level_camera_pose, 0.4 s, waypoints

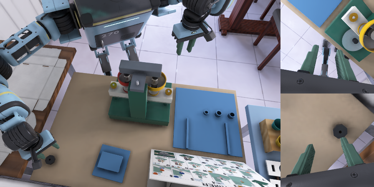R -384 767 175, 1 100 0, -77 1 -64, 54. L 168 528 508, 0 100 0, -94 0 -34, 35. Base. Camera 871, -1 86 51, 100 1 0
R404692294501600500423501436054 L542632377500600500406500466035 B500500500

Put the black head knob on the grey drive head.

R396706289500600499418500443054
